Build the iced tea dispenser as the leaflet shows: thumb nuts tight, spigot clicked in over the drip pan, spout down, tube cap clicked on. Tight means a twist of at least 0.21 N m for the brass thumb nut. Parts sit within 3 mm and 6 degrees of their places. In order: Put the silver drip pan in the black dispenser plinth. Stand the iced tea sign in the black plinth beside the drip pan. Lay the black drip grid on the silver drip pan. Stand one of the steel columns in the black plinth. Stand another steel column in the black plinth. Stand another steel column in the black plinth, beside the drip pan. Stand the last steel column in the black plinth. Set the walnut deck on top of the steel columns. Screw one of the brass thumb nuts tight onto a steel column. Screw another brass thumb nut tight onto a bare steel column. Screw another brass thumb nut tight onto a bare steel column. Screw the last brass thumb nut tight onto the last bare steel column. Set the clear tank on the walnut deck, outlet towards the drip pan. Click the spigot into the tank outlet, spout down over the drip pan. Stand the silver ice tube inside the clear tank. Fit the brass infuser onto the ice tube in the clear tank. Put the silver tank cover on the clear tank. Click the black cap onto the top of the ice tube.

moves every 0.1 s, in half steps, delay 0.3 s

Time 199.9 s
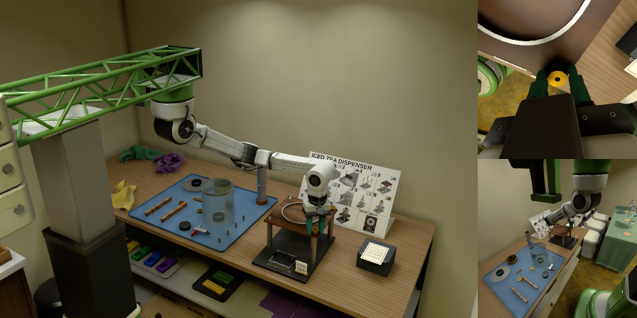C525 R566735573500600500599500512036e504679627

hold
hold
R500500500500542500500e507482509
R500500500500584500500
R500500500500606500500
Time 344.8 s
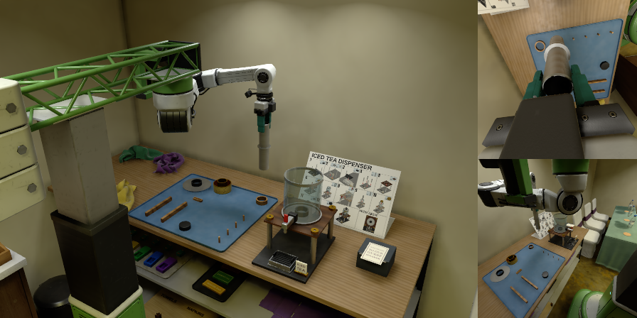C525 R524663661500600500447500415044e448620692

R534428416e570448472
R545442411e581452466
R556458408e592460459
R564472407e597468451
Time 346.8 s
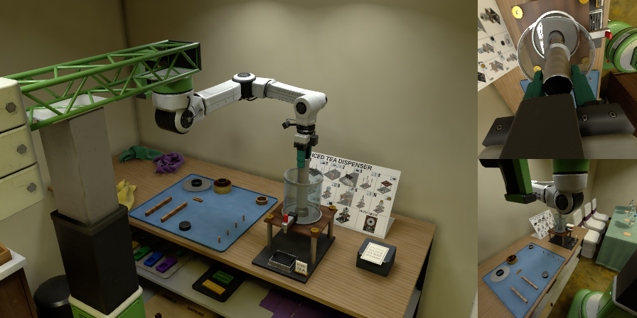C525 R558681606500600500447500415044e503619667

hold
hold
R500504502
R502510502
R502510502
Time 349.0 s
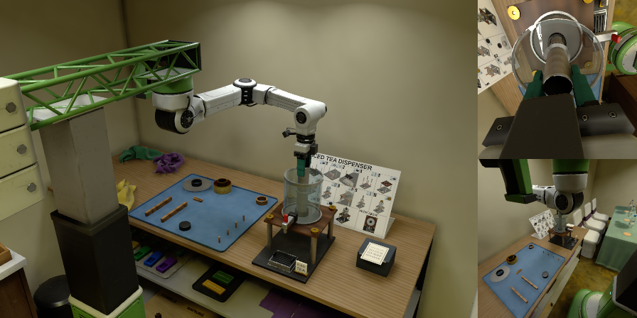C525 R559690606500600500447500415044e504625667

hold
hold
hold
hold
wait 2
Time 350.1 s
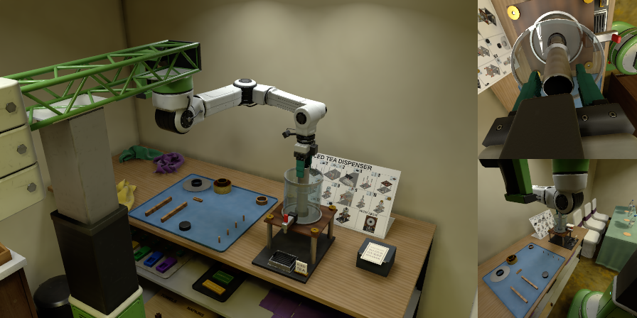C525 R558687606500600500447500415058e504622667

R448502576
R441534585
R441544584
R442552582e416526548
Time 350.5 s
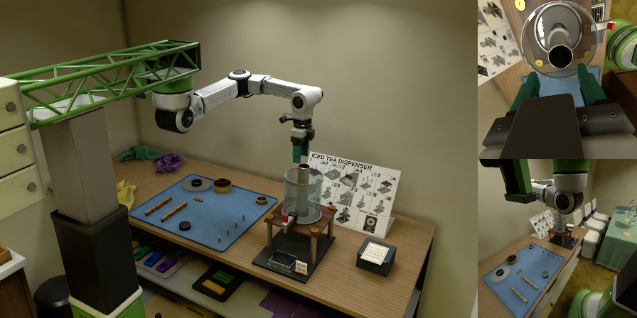C525 R554676612500600500447500415065e497616672

R444552580e417522540
R444552580e411524537
R446552582e412528532
R446552582e408526527
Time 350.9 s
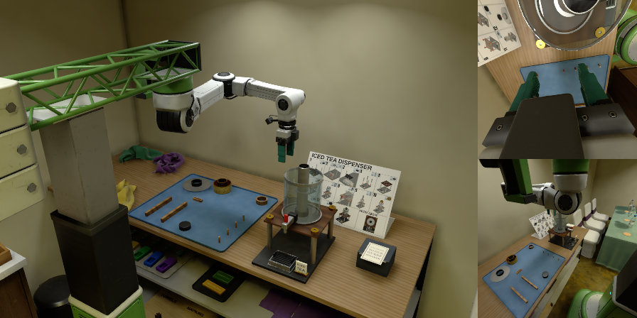C525 R542685630500600500447500415065e480621683

R444554580e413526520
R444552580e416524514
R444550580e416520510
R446552582
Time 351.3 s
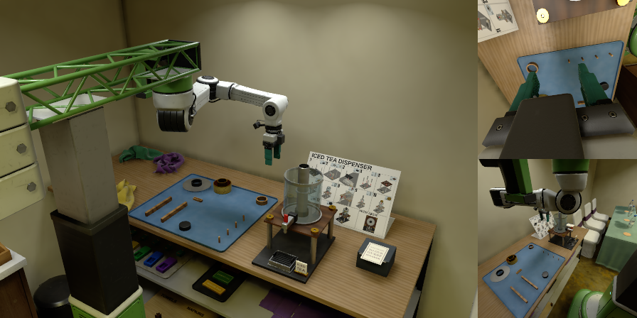C525 R530696646500600500447500415065e461627690

R446554582
R446552580
R444552580e430518495
R444552582e438518492
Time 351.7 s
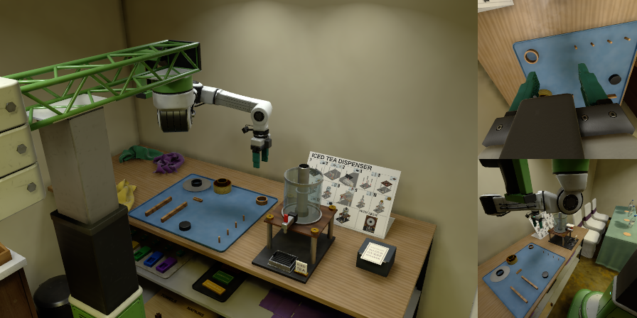C525 R519707663500600500447500415065e443632692

R444552582e441520491
R444552580e445520489
R446552580
R446552580
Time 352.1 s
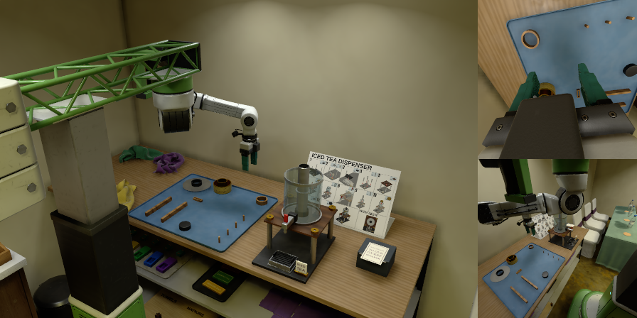C525 R507718680500600500447500415065e429637691

R446552582
R444552582e471524488
R444552580e479524489
R446552580e483528488
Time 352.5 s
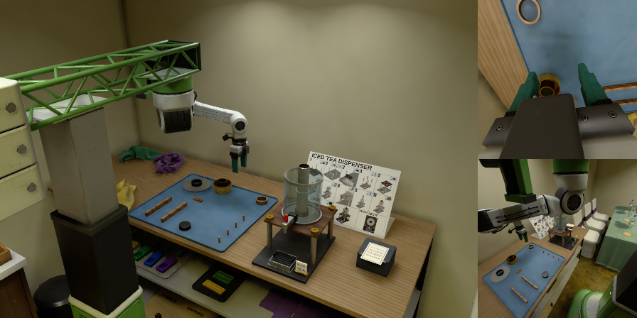C525 R495729697500600500447500415065e419642688

R446554578e491534489
R449552572e497534490
R456548561e503532492
R471536543
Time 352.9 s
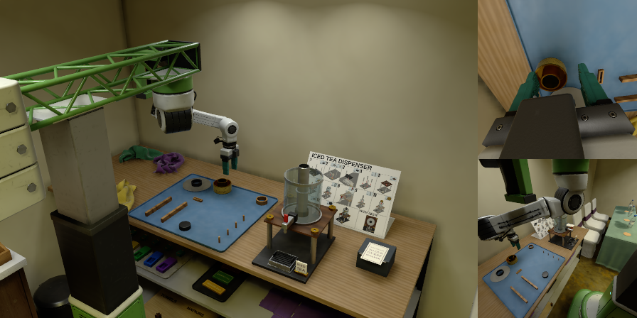C525 R484741713500600499447499415065e414648686

R485526524
R495514511502498500500
R497508506
hold
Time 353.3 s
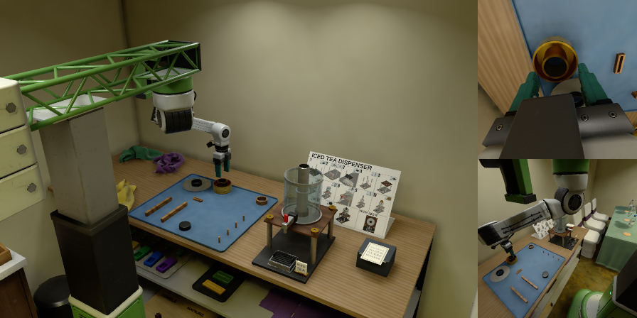C525 R474751726500600499447499415065e414655684

hold
R500500500
hold
hold
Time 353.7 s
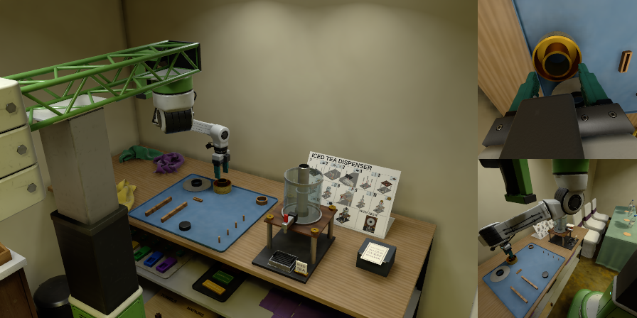C525 R473753728499600500448500415065e415656684

hold
R500522498
R502544498
R502550498
R500540500
R500522500
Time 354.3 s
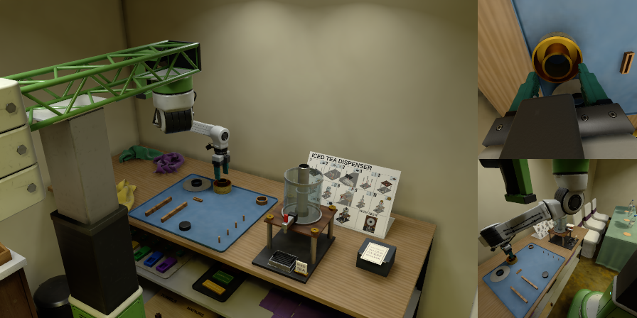C525 R473756728500600500448500415065e416657684

R500508500
hold
R498500500500500500460
R500500500500500500460
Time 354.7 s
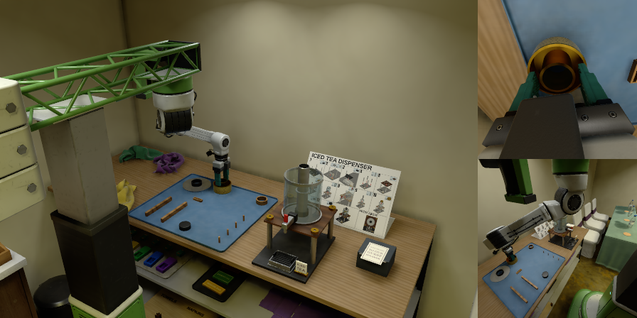C525 R474763728500600500448500415065e419663682

R500498500500500500460
hold
R500498498500500500460
R500500498500500500460
R500500500500500500490
R500500500500500500490
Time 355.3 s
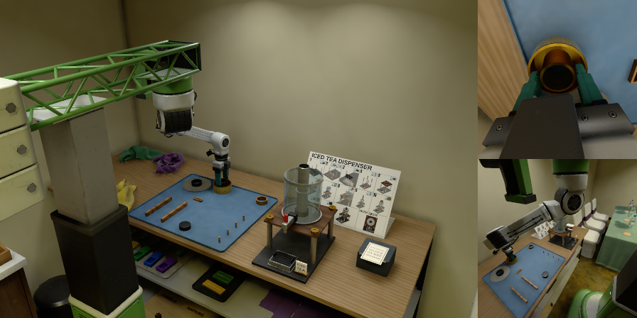C525 R474763728499600500448500415053e419663682

R500500500500500500490
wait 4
R505480493
R512460481e485468508
R527442461e482456512
R540434440e484454512
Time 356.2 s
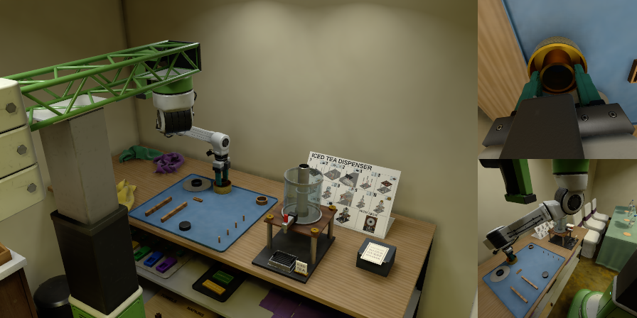C525 R474763728500600500448500415053e419663682

R549430427e492452513
R549432425
R552434424
R554434424
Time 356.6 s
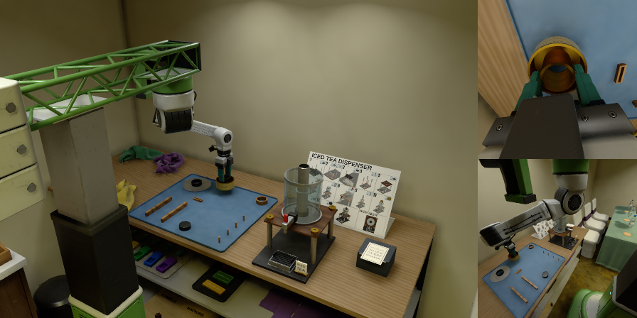C525 R479753720500600501448500415053e415655684

R554432424
R552434424e525464513
R552434424e535464514
R554434424e537462515
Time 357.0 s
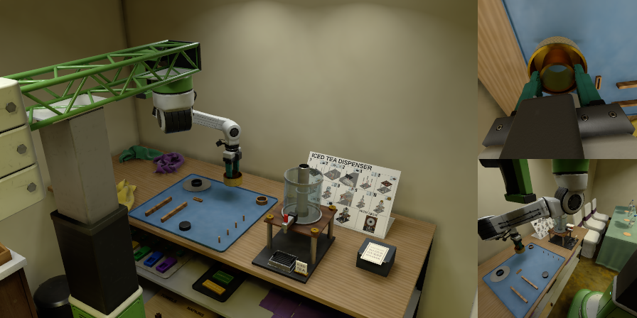C525 R490739705500600501448500415053e416647687

R552434424e541466513
R552432424e545468512
R552434422e555474509
R554434424e562472508
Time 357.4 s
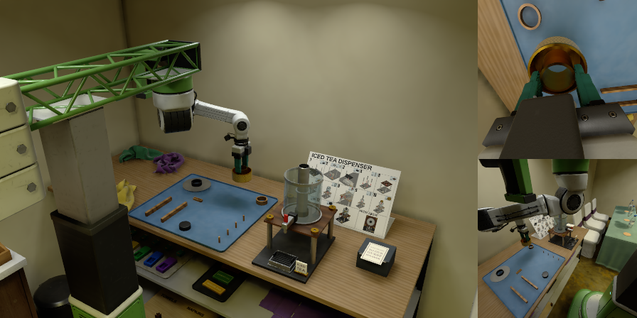C525 R501725689500600501448500415053e423640690

R552436424e564468506
R552436424e570468503
R552434424e573472499
R552434424e577472495
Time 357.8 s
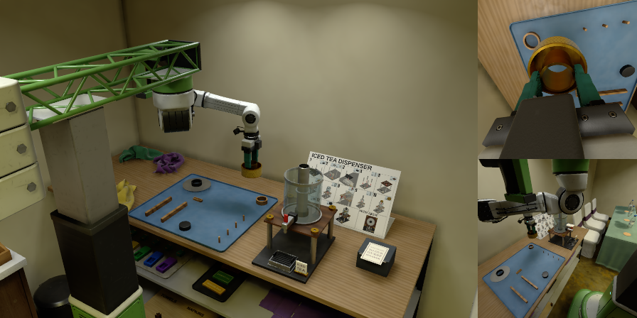C525 R512711674500600501448500415053e434633692

R552434424e578468491
R552436424e582466486
R551434426e581462482
R551434426
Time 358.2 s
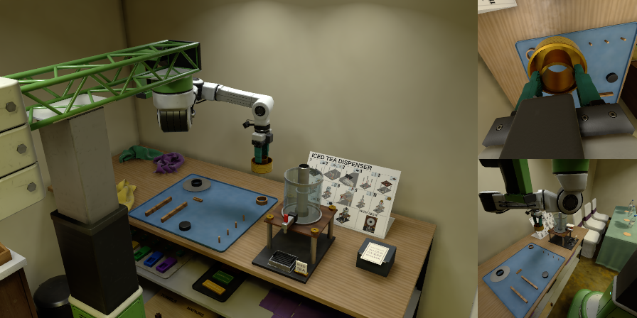C525 R523698658500600501448500415053e449627692

R552434424
R552434424
R552434424e579460461
R552434424e578460457
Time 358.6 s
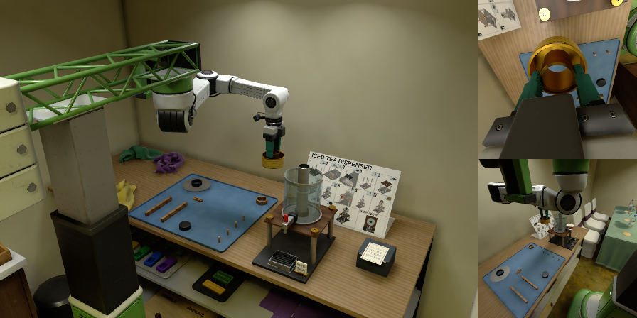C525 R533685642500600501448500415053e466619688

R552434424e574460453
R552436424e573466448
R552438422e572466442
R552444422e568470440
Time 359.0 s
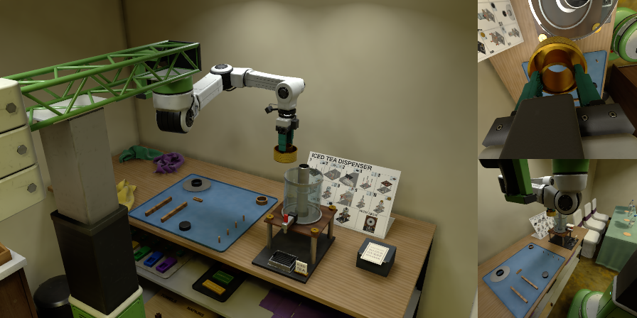C525 R544671627500600500448500415053e483612681

R552462424e564480439
R547482431e557490443
R532504456e537502464
R515516480e516508486
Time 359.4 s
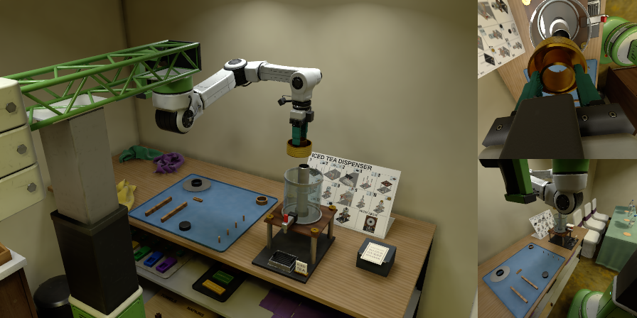C525 R556658611499600500448500415053e498605669

R505518495e504508498
R500510498
R500504498
hold
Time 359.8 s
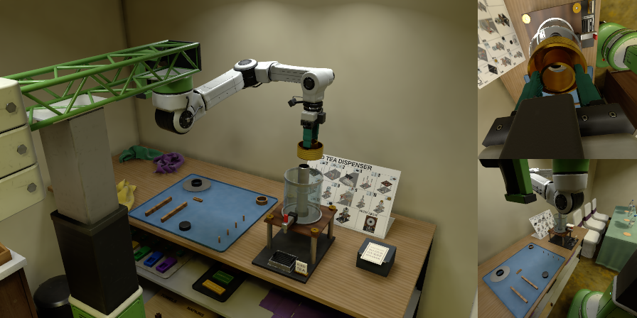C525 R563658601500600500448500415053e506604661

hold
hold
R491516511
R481532522
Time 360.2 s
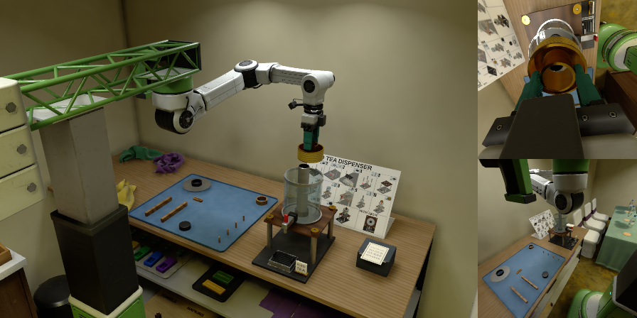C525 R563659601500600500448500415053e507605661

R478538528
R483534520
R490528513
R493524507
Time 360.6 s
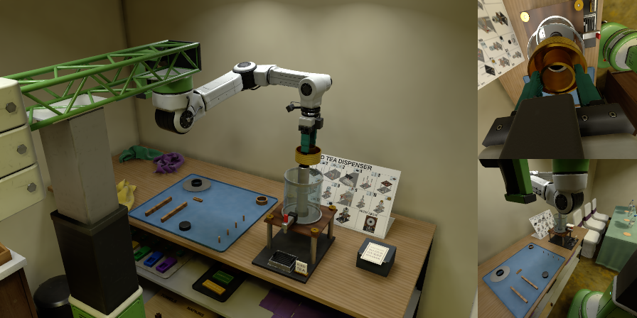C525 R560664603500600500448500415053e505607663

R496514503
R498508502
R500510500
R500514500e500500500
